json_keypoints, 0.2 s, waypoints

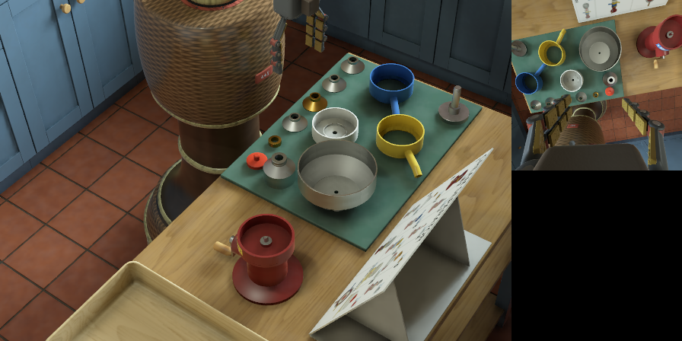R 448 -143 324, -1 -1 -100, 0 -100 1, 103. Camera 1427 -1200 1444, -51 48 -71, 71 70 -4
{"arm": {"points": [448.6, -141.8, 443.8, 447.8, -81.2, 323.2, 447.5, -204.5, 324.3]}}

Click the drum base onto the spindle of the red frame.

{"arm": {"points": [471.3, -94.0, 427.2, 470.7, -52.5, 307.1, 470.5, -135.8, 307.2]}}
